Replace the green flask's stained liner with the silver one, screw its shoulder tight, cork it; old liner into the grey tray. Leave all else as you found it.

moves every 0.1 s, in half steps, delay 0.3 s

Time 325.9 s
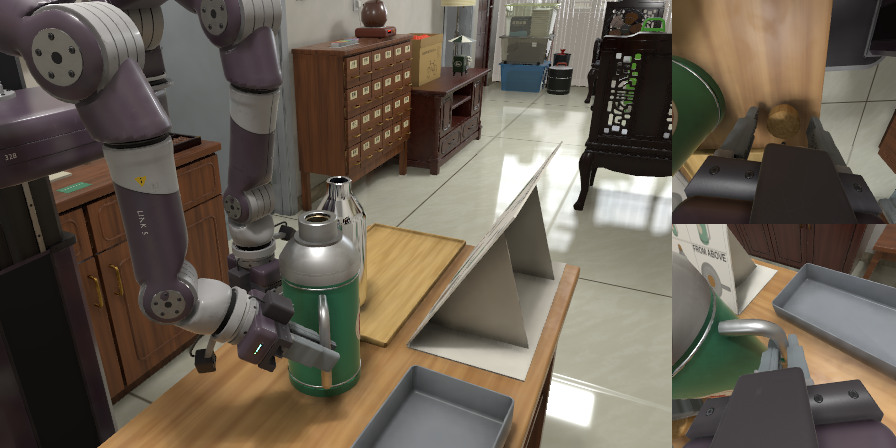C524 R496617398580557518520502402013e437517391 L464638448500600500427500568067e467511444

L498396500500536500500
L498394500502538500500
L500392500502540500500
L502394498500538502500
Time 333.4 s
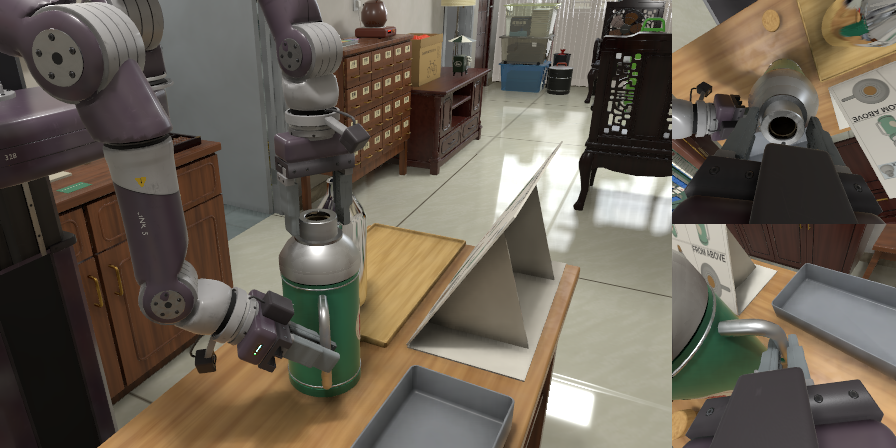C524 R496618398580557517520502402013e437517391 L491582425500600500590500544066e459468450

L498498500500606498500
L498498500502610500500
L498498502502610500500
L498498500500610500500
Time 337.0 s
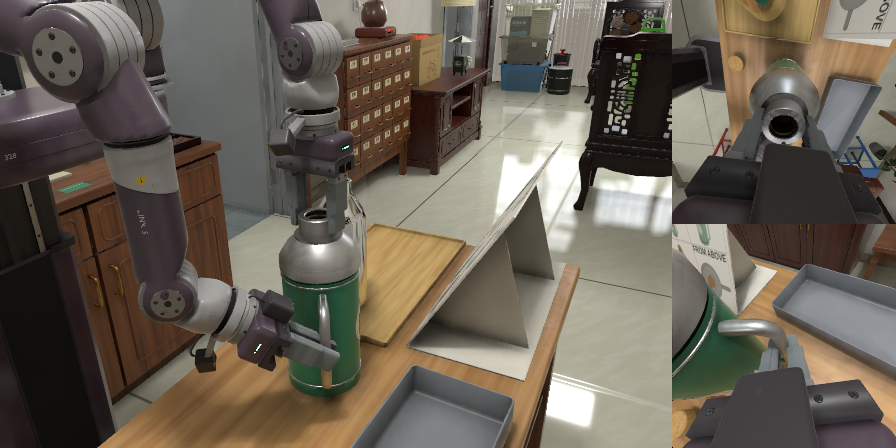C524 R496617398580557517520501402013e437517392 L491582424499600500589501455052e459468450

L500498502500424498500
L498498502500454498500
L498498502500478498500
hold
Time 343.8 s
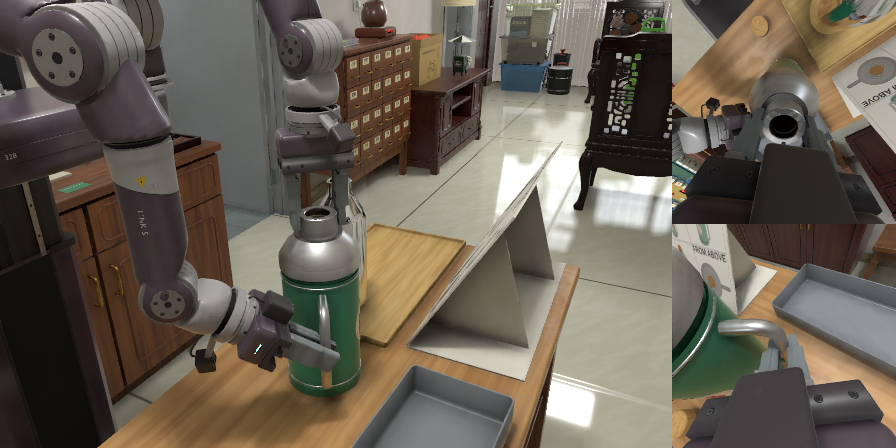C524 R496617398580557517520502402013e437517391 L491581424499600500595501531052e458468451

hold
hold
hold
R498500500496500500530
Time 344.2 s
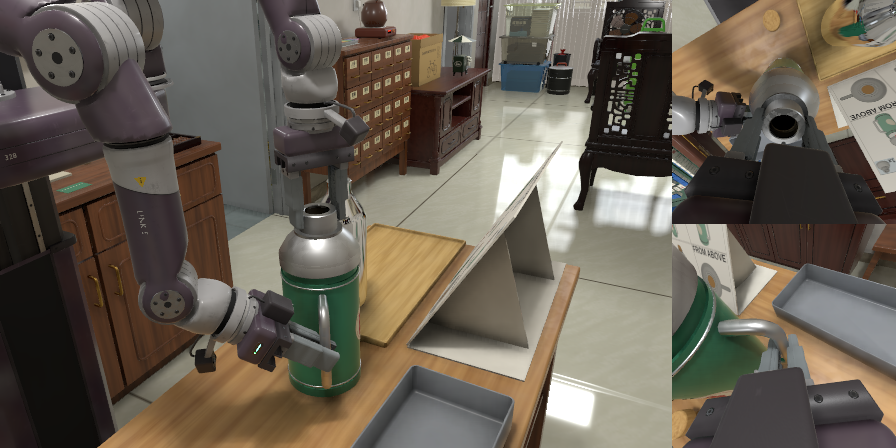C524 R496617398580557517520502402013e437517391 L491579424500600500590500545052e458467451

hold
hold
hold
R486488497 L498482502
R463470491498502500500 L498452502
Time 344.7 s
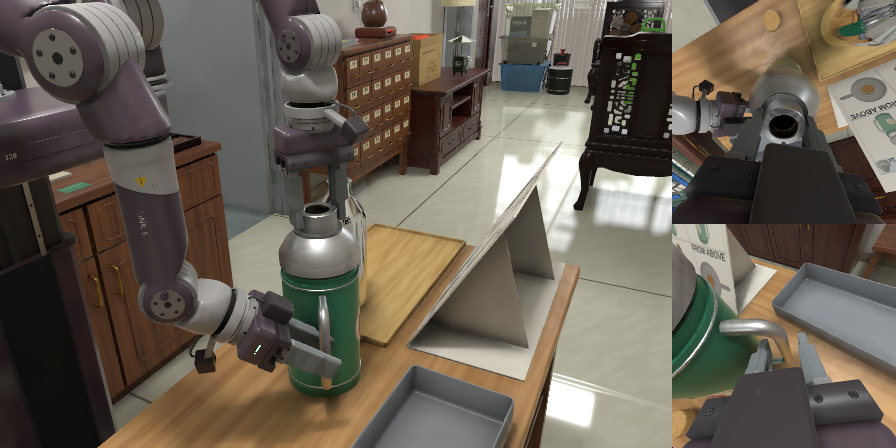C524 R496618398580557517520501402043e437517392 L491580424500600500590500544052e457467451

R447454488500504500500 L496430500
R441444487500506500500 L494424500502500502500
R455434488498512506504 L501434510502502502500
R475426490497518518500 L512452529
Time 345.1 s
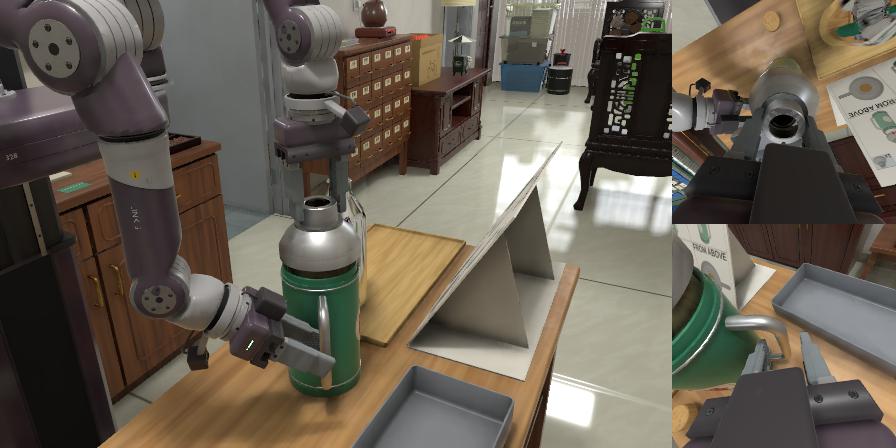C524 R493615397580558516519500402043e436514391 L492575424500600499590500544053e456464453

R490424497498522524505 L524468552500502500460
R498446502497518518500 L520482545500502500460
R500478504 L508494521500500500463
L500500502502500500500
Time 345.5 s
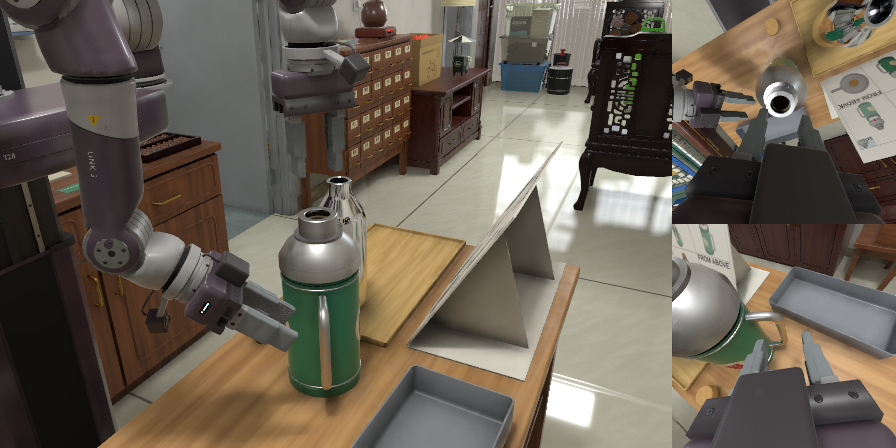C524 R483603395579561510513500401047e433497392 L492562426500600500590500544042e452456458

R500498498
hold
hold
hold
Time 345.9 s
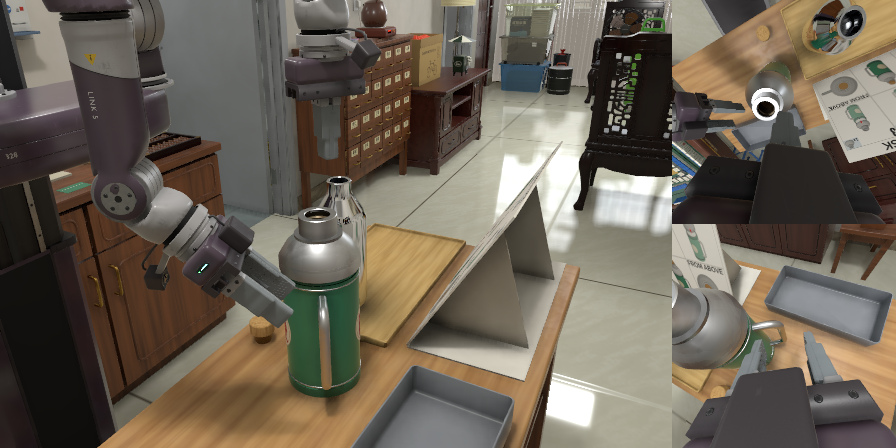C524 R483595395572569502503499400052e431487396 L495559433500600500590500543000e452455461

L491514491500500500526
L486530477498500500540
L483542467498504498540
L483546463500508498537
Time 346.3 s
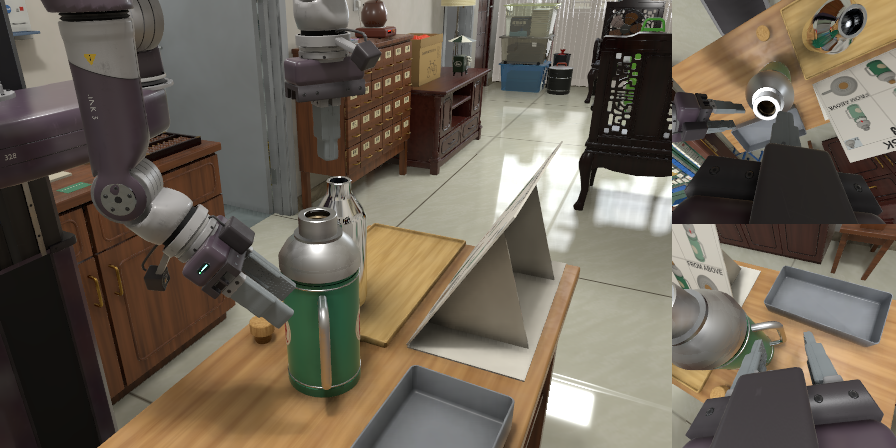C524 R483595395572569502503500400052e431487396 L495559433500600500590500543000e452455461

L484538471500508500500
L486524481500506500500
L491510493
hold
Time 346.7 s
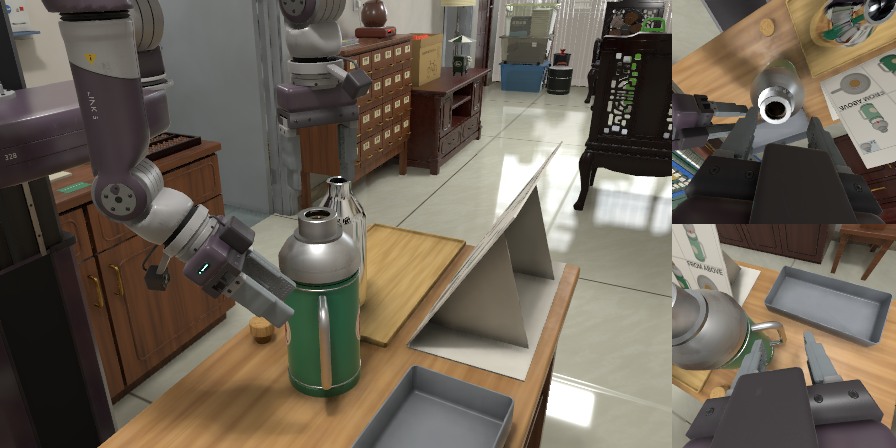C524 R483595395572569502503500400052e431487396 L493568426500600500592500540077e454460456

hold
hold
L500520498
L502540498
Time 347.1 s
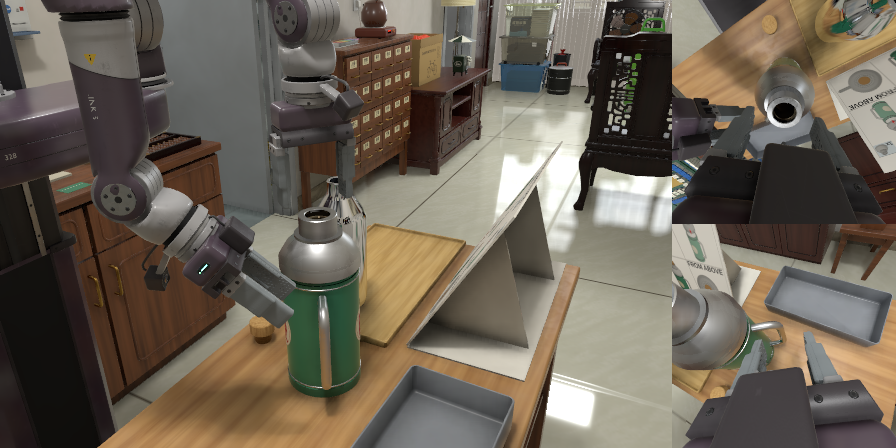C524 R483595395572569502503500400052e431487396 L491572424500600500593500538077e454462453

L502542498
L500534500
L496520502
L496506502498500498500
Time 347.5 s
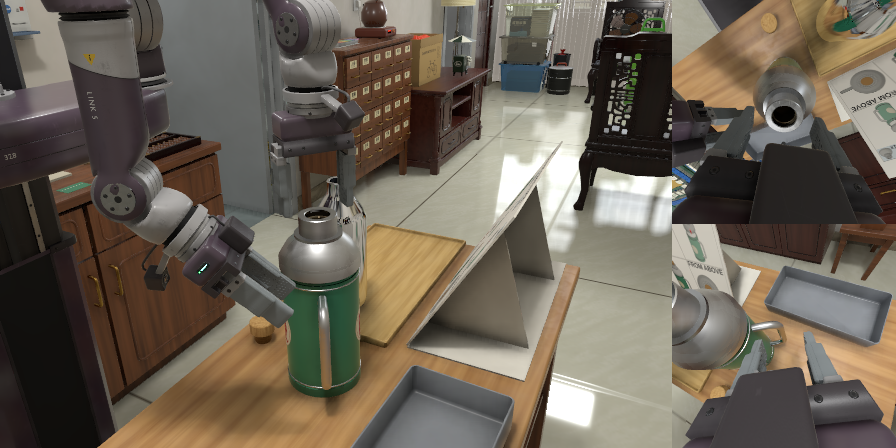C524 R483595395572569502503500400052e431487396 L491576424500600500593500538077e456465452

hold
L498496500500500500460
L498496500500500500460
L498498500500500500460
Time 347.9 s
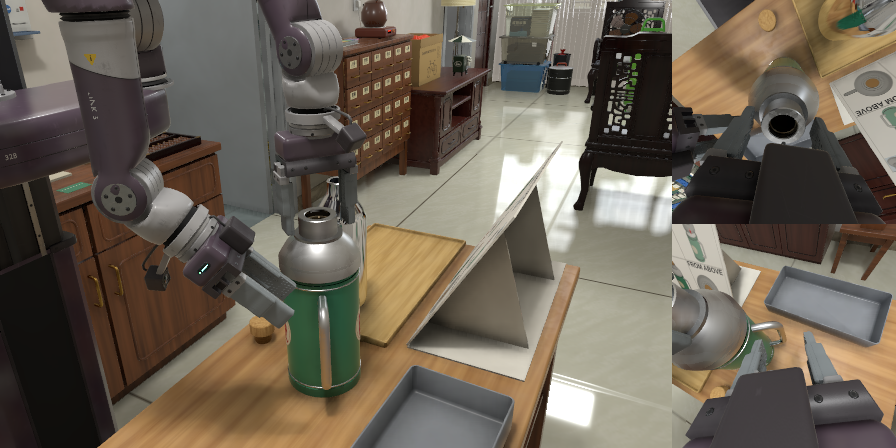C524 R483595395572569502503500400052e431487396 L491581424500600500593500538077e458468450

L498498500500500500490
L498496500500500500490
L498484500500500500490
L498468500
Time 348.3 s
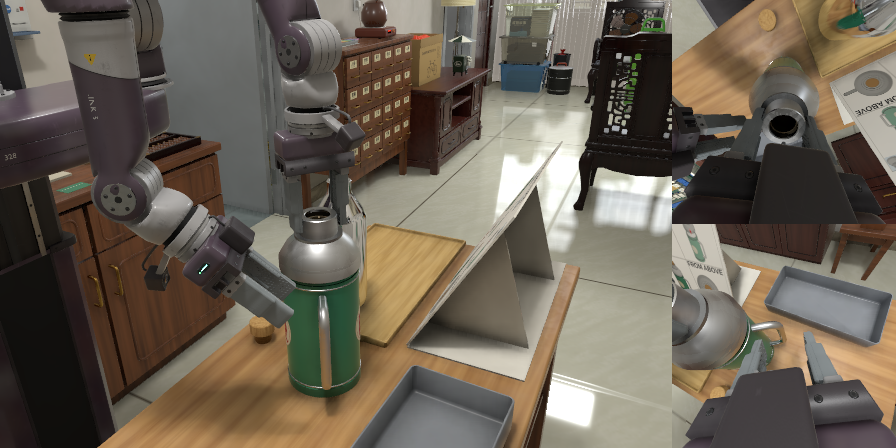C524 R483595395572569502503500400052e431487396 L491581424500600500593500538053e458468450

L500460500
L498460500
L496476502
hold
L498504500
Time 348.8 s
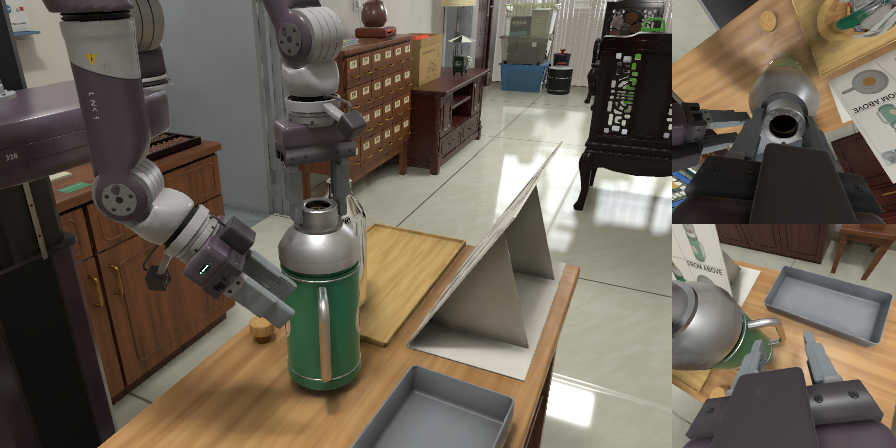C524 R483595395572569502503500400052e431487396 L492576423500600500593500538053e456465452

hold
R498498500500500500495 L498496500
L496472502
L496448502
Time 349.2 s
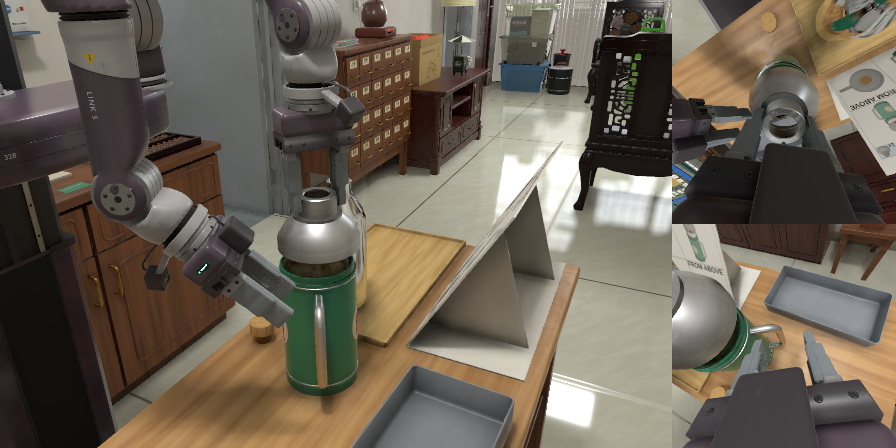C524 R483595395572569502503500400052e431487396 L491574424500600500593500538053e455464453

L498442504
L503450512
L517460541
R500496500500500500503 L534468570
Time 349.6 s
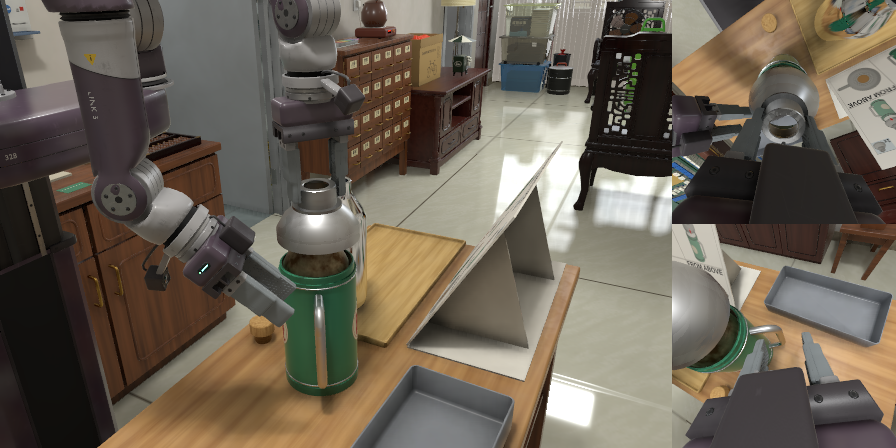C524 R483595395572569502503500400047e431487396 L491569424501600500593500538053e453460454

R498480502500502502500 L541476591
R498462504500506504503 L544482599
R501448510499512512500 L544484603
R503440518500516520505 L546488603
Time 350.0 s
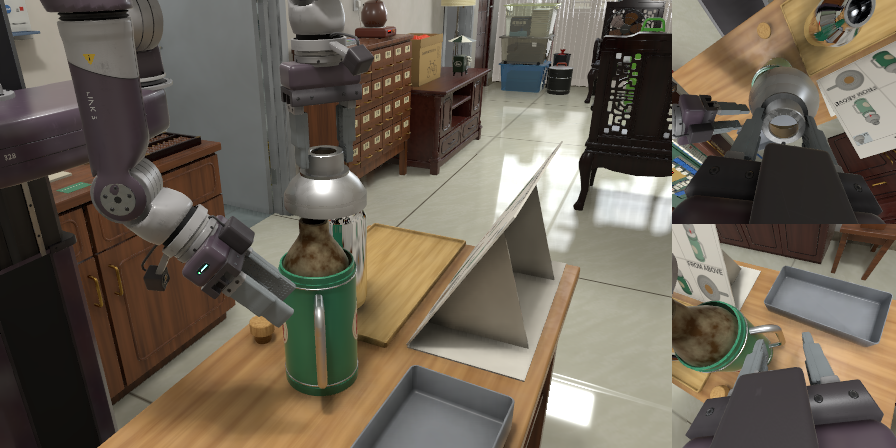C524 R483594395572569502503500400050e431487396 L495560432500600499593500538053e452455461

R509438537500506526500 L546488603
R514442553500494530504 L546490603
R519450565500486530500 L548494602
R522464571500484530504 L548502601
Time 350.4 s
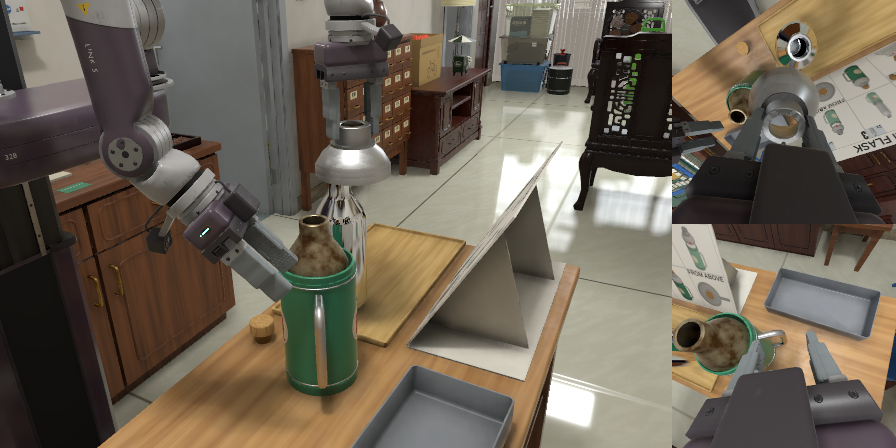C524 R483584397566575496495500400058e427475401 L506556453500600499593501538053e456454472

R524474572500482528500 L544522597504504500500
R520484571498484526500 L541544589504508498500
R515488557498488520500 L534568574502512498500
R509494537499492512500 L525588556502516498500
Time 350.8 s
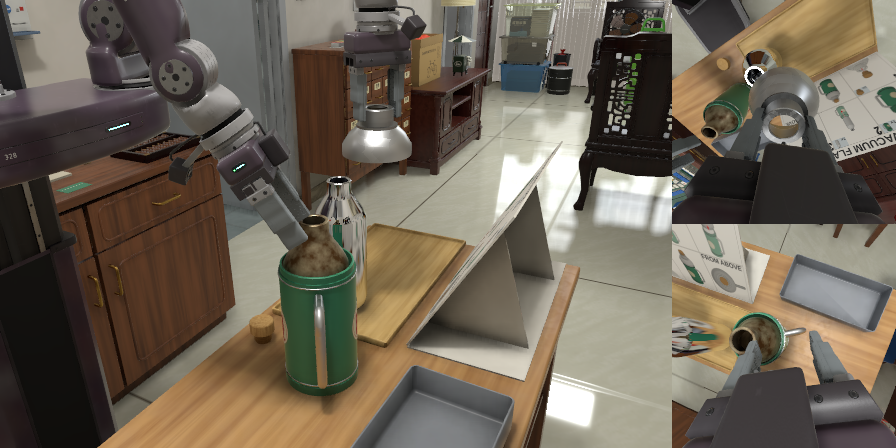C524 R488574410549587501503500400066e423465408 L516556475499600499593501538053e461456482

R503498518500496506500 L513600533502522498500
L505606516502526498500
L500608506502528498500
L498612500500530498500
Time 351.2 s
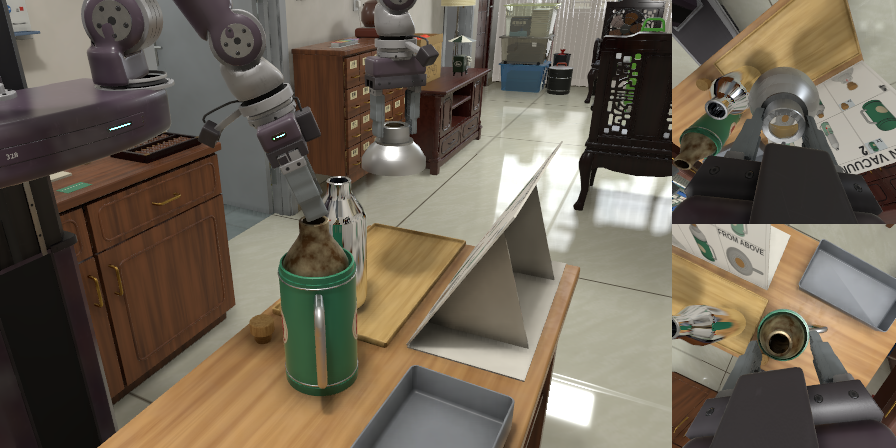C524 R492572421536593503511499401066e426466414 L524567490499600499595501531053e472466489

L498612500500532498500
L498612500500532498500
L498610498500530498500
L496604498500528498500
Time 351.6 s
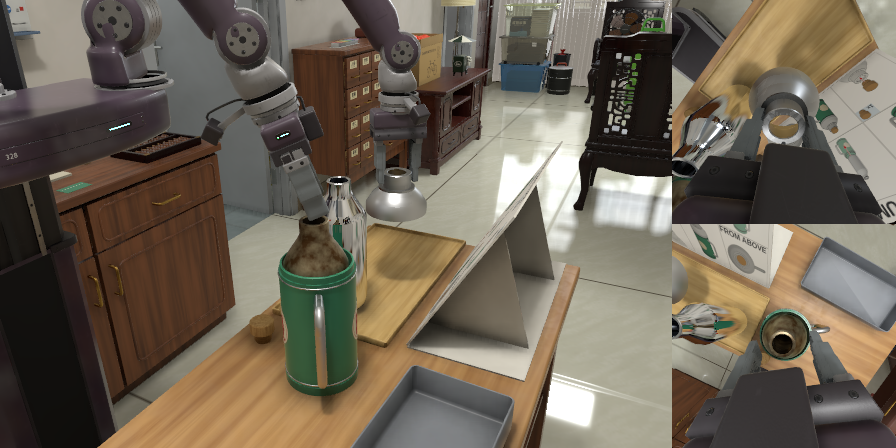C524 R492572422534594504512500401066e426467414 L525593493499600500600501509053e481482491

L496580498500524496500
L496556498500516496500
L496528498502508498500
hold
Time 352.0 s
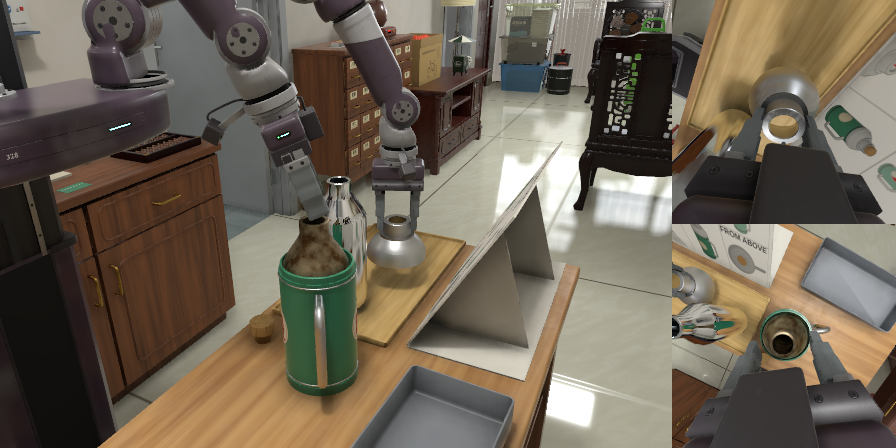C524 R492572422534594504512500401066e426467414 L526614493499600500599501489053e487501491

hold
hold
hold
hold
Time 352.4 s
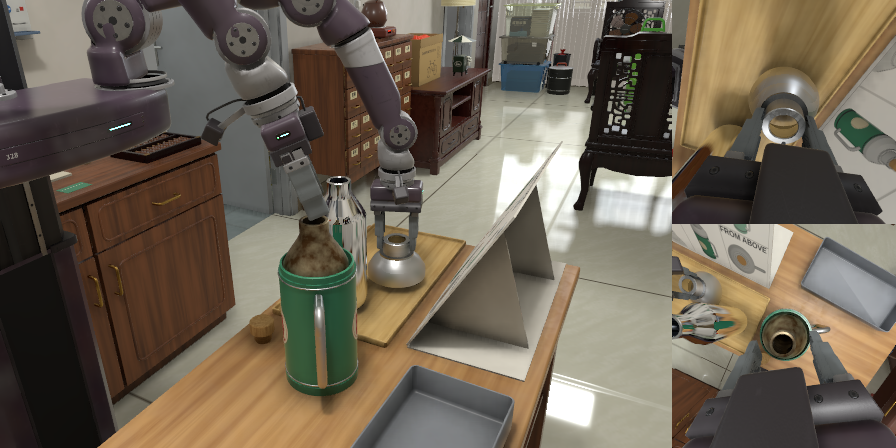C524 R492572422534594504512500401066e426467414 L525625493500600500598500479053e488508491

R496498498
hold
hold
R496498498
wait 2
L498508498
R496500500 L496518500
R496520504500498500500 L496518500
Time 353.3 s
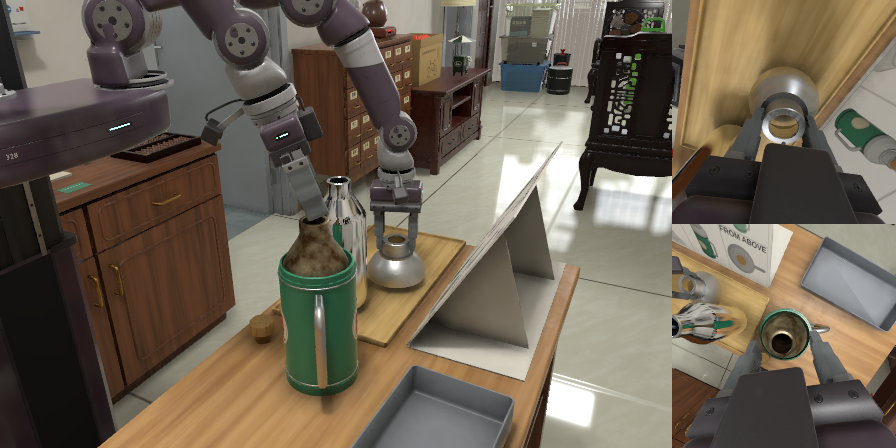C524 R492572422534594504512500401066e426466414 L525625493500600500598500479053e488508491

R494540506 L498510500
R494544504500498500500 L498504498
R496536500 L498500498500500500500
R496522498
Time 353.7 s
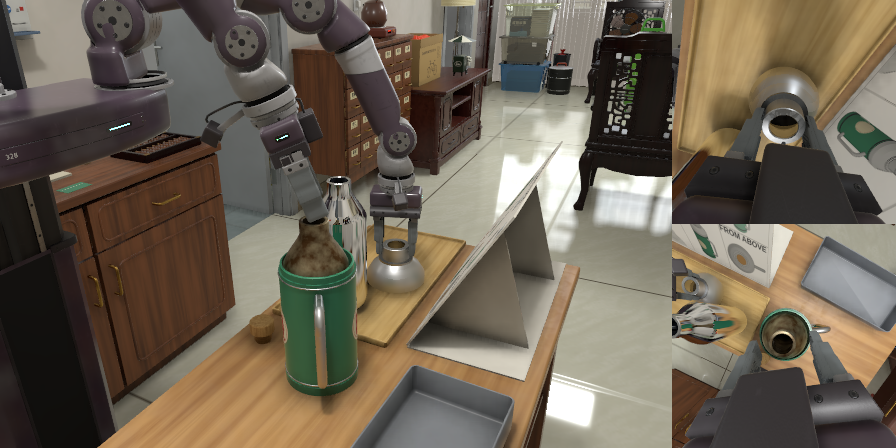C524 R492574422534594504513500401066e427468415 L525628493500600500598500479053e488511491

hold
hold
R498498500500500500460 L498500500500500500524
R498498500500500500460
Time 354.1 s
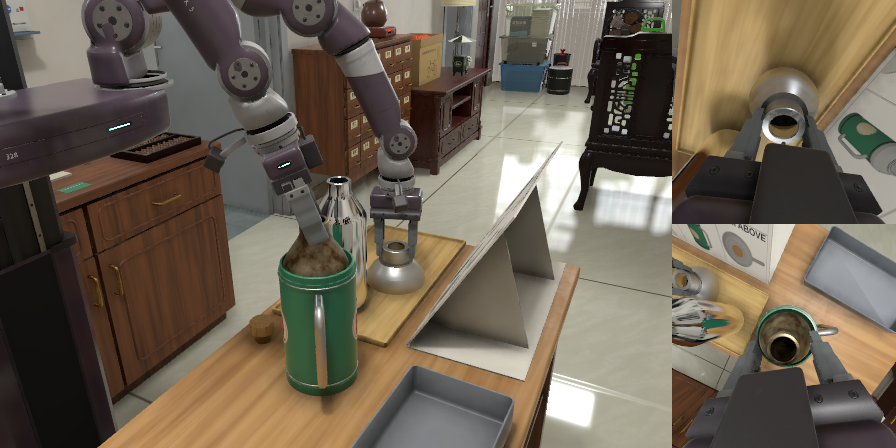C524 R492582423534594504514500401066e430473415 L525629493500600500598500479053e488512491

R498498500500500500460
R496498498500500498490
R496494498500500498490 L496492498
R498474498500500500490 L496472498
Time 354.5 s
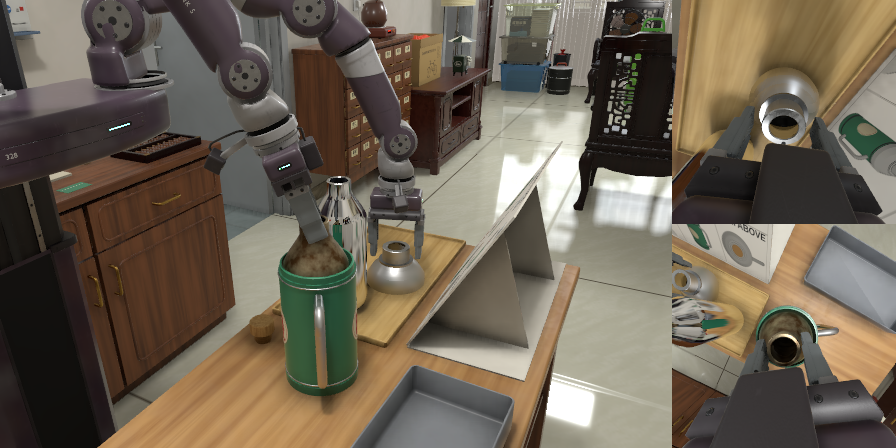C524 R492582423534594504514500401043e430473415 L525629493499600500598500479077e488512491

R500448500 L498450498500502498500
R498420500 L498438500500512496500
R496398500 L498434500502524494500
R496388500 L498432500501532492500
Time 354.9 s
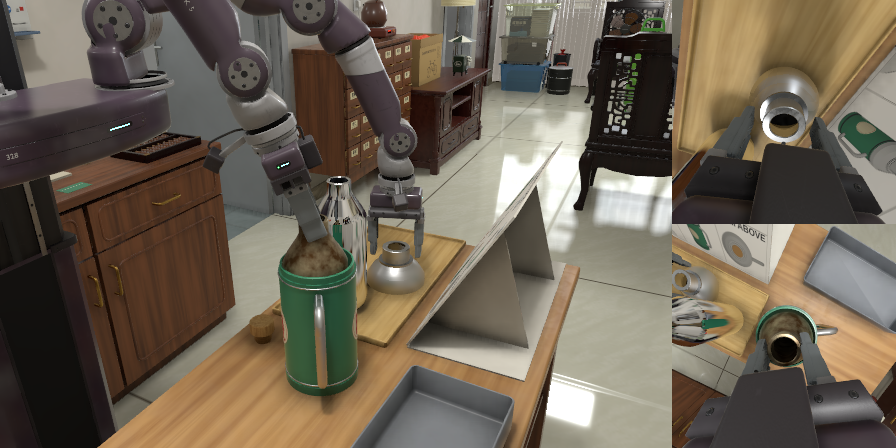C524 R492580423534594504514499401043e429472415 L525627493500600500598500479077e488510491

R498386500 L498428500503536492497
R498388500 L500428500503536492500
R500388500 L500430498503536492500
R500394498 L496430496505536492500
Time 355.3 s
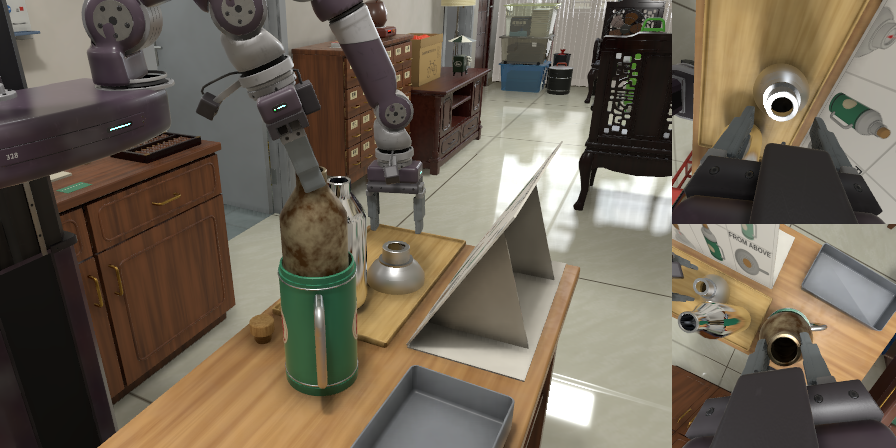C524 R491561423534594504514499401043e421460414 L526613493505600500593495464077e485497491

R501406492502502500500 L494432494505534492500
R510428473502506498500 L489434491505534492500
R520456450500512498500 L483438487506536494497
R530486423500518500500 L479442484506536494500
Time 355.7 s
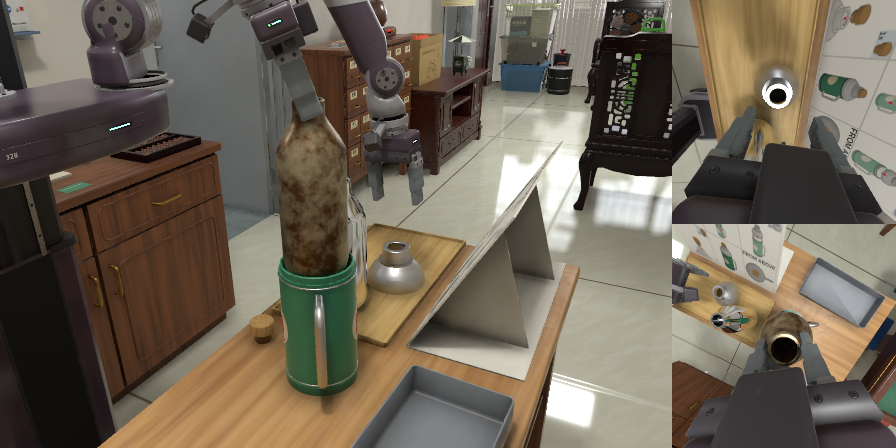C524 R491540423534594504514499401043e411451413 L526600493511599500581491443074e480483491

R537506407500520498500 L476448480506534494500
R540522400500520498500 L472456474507536493500
R538528399500522498500 L466462473507536493500
R536532403498520498500 L462468471505534492500
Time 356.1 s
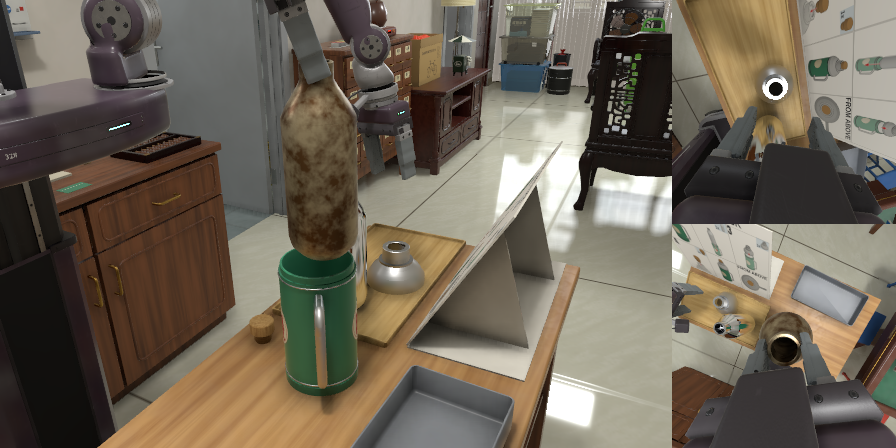C524 R494528415534594502507500400043e412450409 L523586491518598500562489423071e472471489

R537536405498520498500 L459474469506536494500
R535542409500518498500 L459482469506536494500
R533552411500516498500 L459488467507536493497
R530564417500514498500 L459494467507534493500
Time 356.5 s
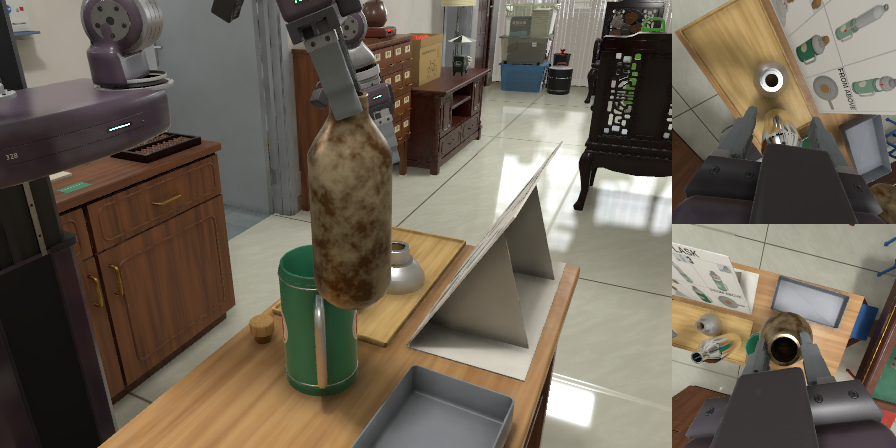C524 R504535391533594497490500400043e420457401 L516577485525597499536490407071e464462487

R526574428498512498500 L459496467507534493500
R520586444498510498500 L459498467507534493500
R511588463500508498500 L461500469506532494500e487494485
R504572480 L468502474504526494500
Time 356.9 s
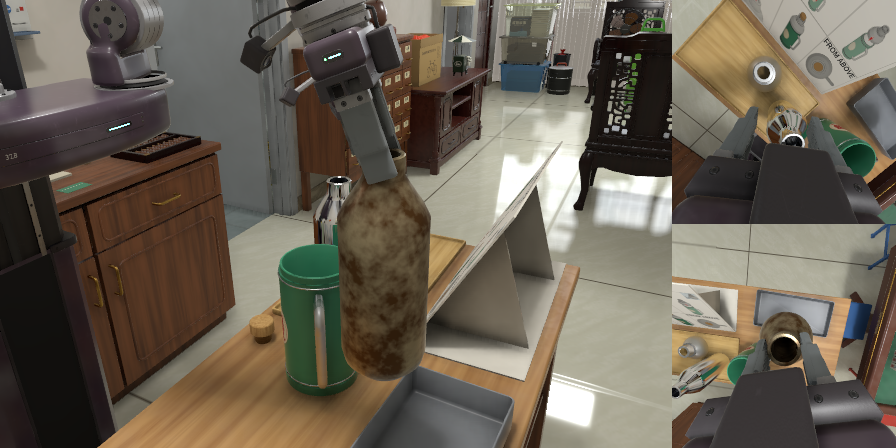C524 R511544374533594493479500402043e429469392 L509574479529596498512494401068e457458483

R499550492 L477500484504518496500
R496526500 L487500491
Re502508500 L494498496500502500500e510498495
hold
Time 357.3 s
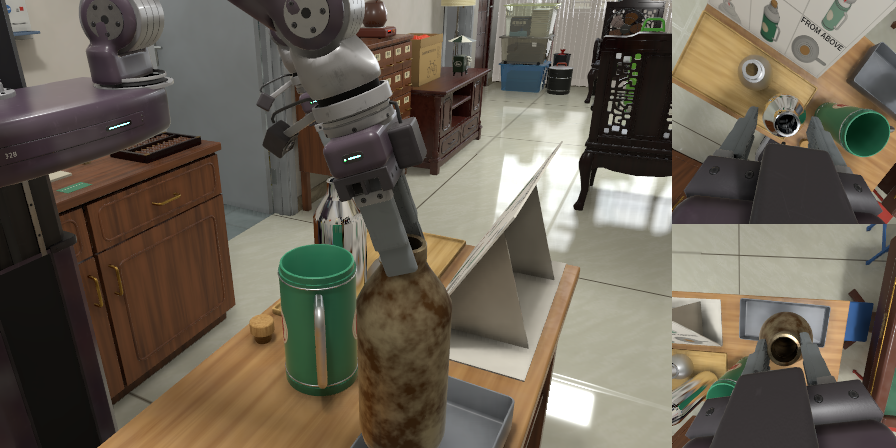C524 R516564363533594491473500404043e436482386 L501574473533594494486499401068e453456481

hold
R500516502
R500534502
R498544500
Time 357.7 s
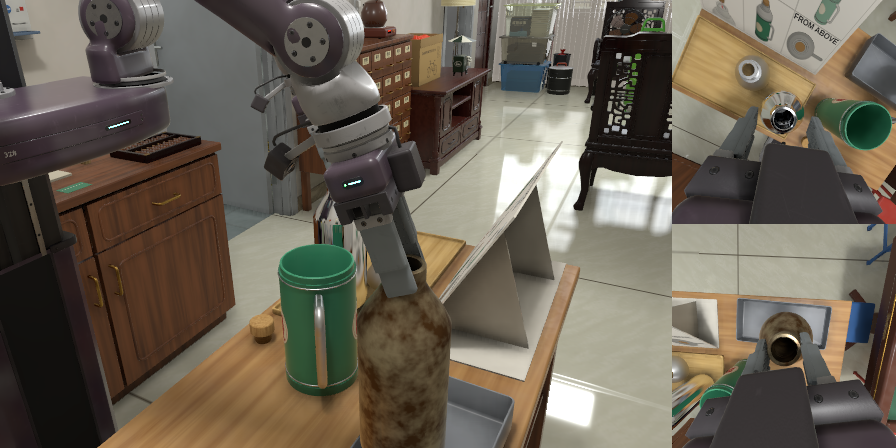C524 R515568363533594491473500404043e436484386 L500574472534594494481500402068e453455480

R496542500
R494540500
R496536500 L496502500
R496528500 L492522499
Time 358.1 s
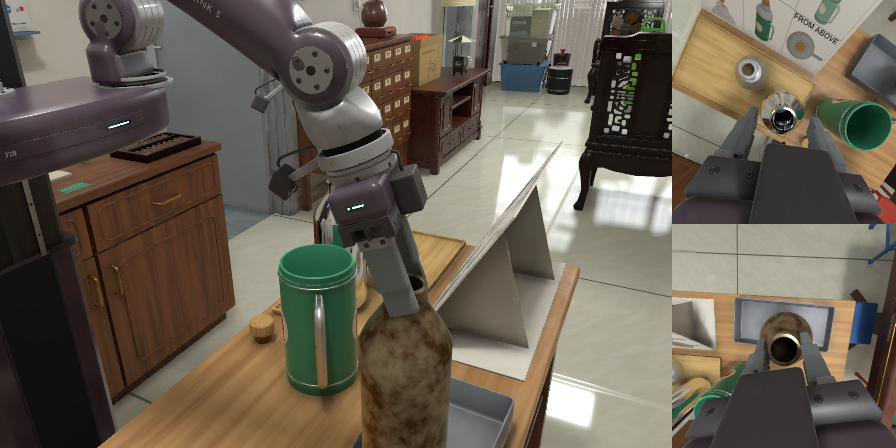C524 R516575363533594491473500404043e438489386 L500574472534594493482500402068e454456480

R496518500 L490542497
R498508500 L492546497
L496538498
R496504500500500500500 L498522500
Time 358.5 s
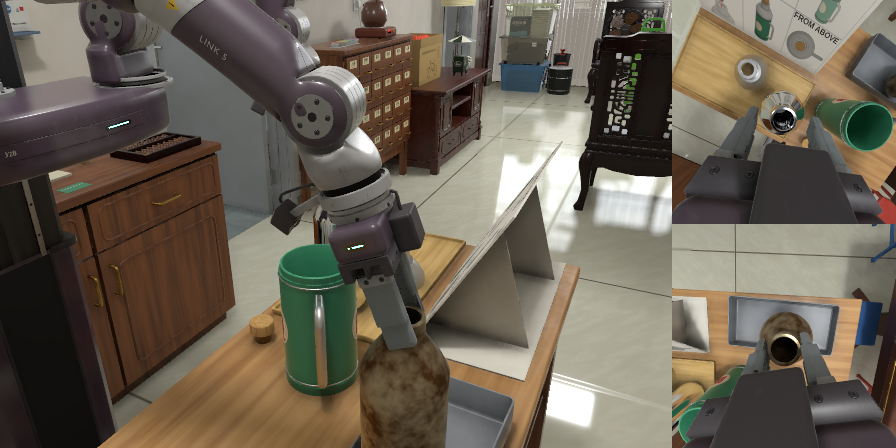C524 R516583363533594491473500404043e439495386 L500575471534594493482500402068e455457480

L498504500500502500500
hold
R494506500500500500525 L498498498500500500460
L498498498500500500460
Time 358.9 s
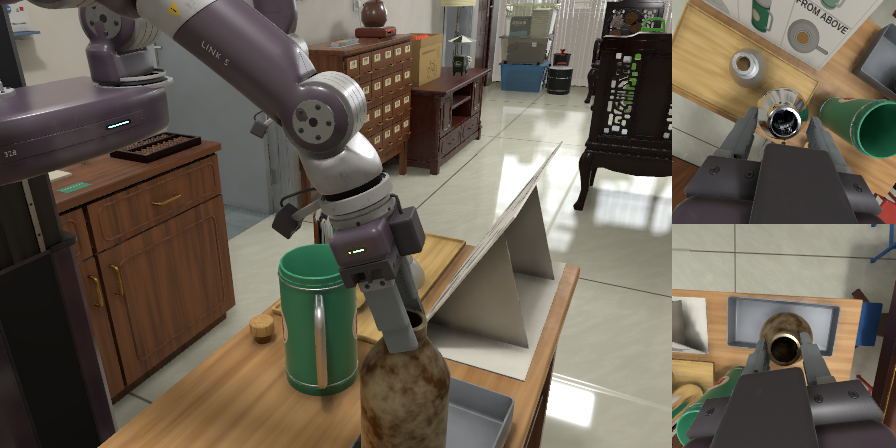C524 R516584363533594490473500404043e439495386 L499585471533594493482500402068e460463478

L498498498500500500460
L498498500500500500490
R496494500 L498494500500500498490
R496474500 L496478500500500498490
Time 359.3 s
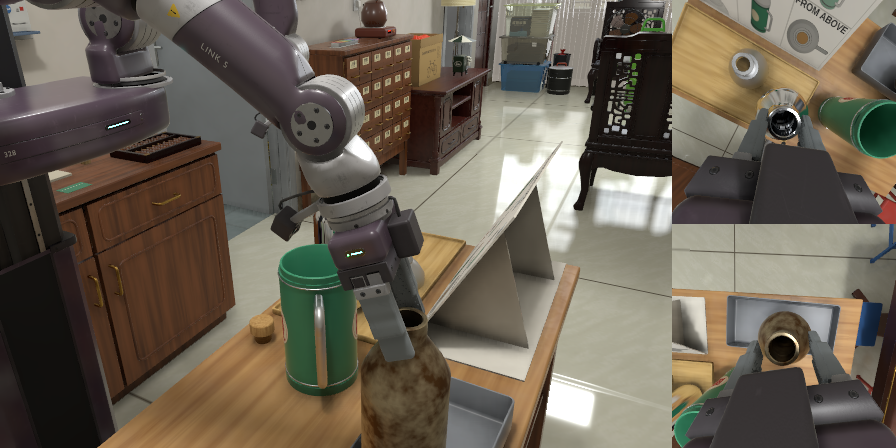C524 R516585363533594490473499404068e440496386 L498585471533594493481500402042e460463478

R496452500 L496454500
R490450505500500496500 L498428498
R483460513499498490494 L498408500
R464486531497496484500 L496396498
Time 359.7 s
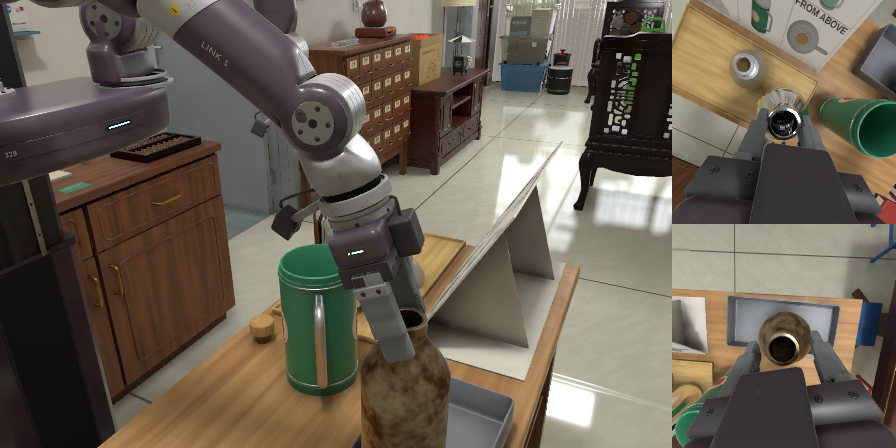C524 R516583363533594490473500404068e439494386 L499584471533594493481500402042e459462479

R446510548494494478496 L496390496
R436528559494492472500 L495390488500504500500
R435538561494490470495 L496394476500508500500
R435546559494490470500 L495400458498512500500
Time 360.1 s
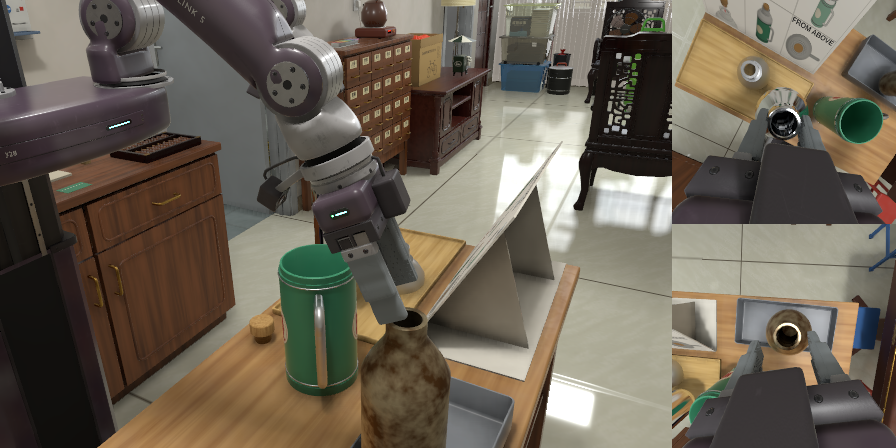C524 R514575365538592490474500404062e435483388 L499569471534594494481500402042e446450481

R437550561496490470495 L491410441498518500500
R440552559496488470500 L490428423500524500500
R442556557495488468496 L489446407500530498500
R448562550497488468500 L484468395498532498500
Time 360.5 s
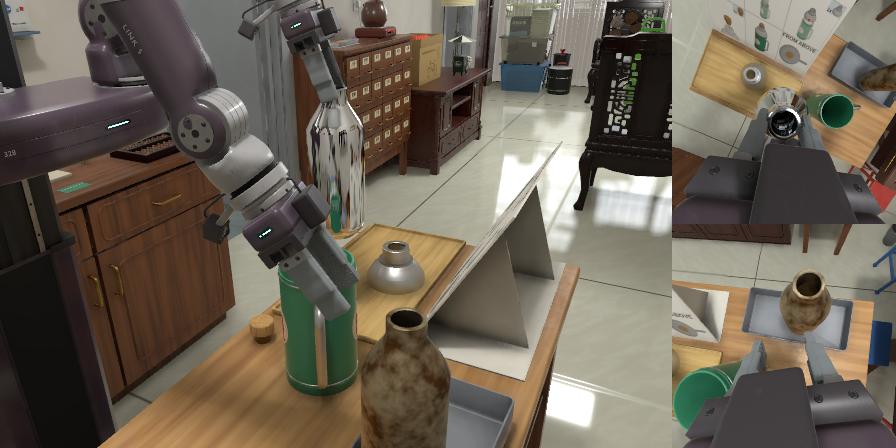C524 R499584380559580488481500402053e430479394 L498543467533594492476500403042e430440483

R457562540498488472500 L483484391498532500500
R474554526501484482500 L483494389498532500500
R491542513501478490500e510556473 L484500395498528500500
R498532506502470496500e511542457 L486500419498520498500
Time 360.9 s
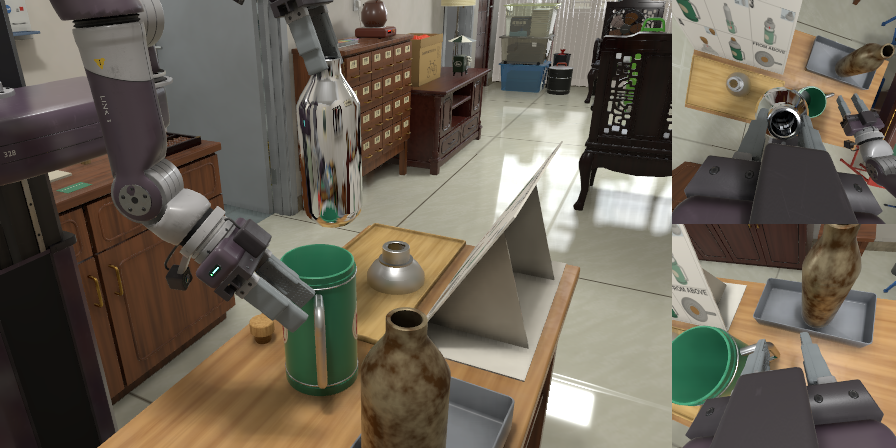C524 R488595391574566491488499401044e431492399 L496532451531594487459501409042e426438481

R498528506500468498500 L488498447498514498500
R498522506500472500500 L492498473
R498514504500480500500 L495496492500504500500
R500506502
